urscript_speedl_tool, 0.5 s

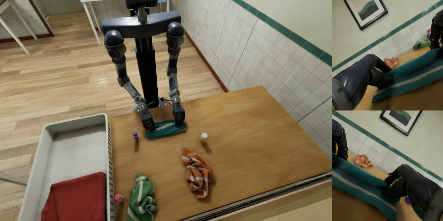R -96 897 510, 35 68 -65, 18 -73 -66, 5, tips 17 33 125, 23 53 126, 7 54 128, -13 48 122, -27 49 109. L 65 896 552, 2 67 -74, -19 73 66, 3, tips 17 -37 124, 23 -57 127, 5 -55 128, -13 -50 123, -28 -49 109. Base. Camera 1733, -1 80 59, 100 1 0

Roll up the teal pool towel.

speedl(in_tool([0.000, -0.004, -0.001, 0.01, 0.00, 0.01]), a=5) # right
rq_move(255) # right
set_thumb([0.000, 0.000, 0.000]) # right
set_index([0.000, 0.000, 0.000]) # right
set_middle([0.000, 0.000, 0.000]) # right
set_ring([0.000, 0.000, 0.000]) # right
set_little([0.000, 0.000, 0.000]) # right
speedl(in_tool([0.000, 0.004, -0.002, -0.01, 0.00, 0.00]), a=5) # left
rq_move(255) # left
set_thumb([0.000, 0.000, 0.000]) # left
set_index([0.000, 0.000, 0.000]) # left
set_middle([0.000, 0.000, 0.000]) # left
set_ring([0.000, 0.000, 0.000]) # left
set_little([0.000, 0.000, 0.000]) # left
set_base([0.000, 0.000, 0.000])
